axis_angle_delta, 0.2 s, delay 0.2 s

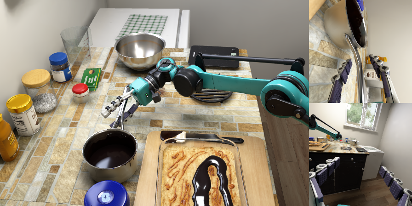R 578 -84 159, 33 94 -7, 94 -33 -6, 116. L 324 950 83, -66 67 -32, -23 23 95, 58. Camera -459 692 799, 77 11 -63, 11 -99 -4

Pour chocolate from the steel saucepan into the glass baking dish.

right position: 0.0 0.0 0.0; rotation: 0.70 -0.62 0.35 0.1
left position: -0.1 0.3 -0.1; rotation: 0.50 0.12 -0.86 0.2; gripper: 1.8
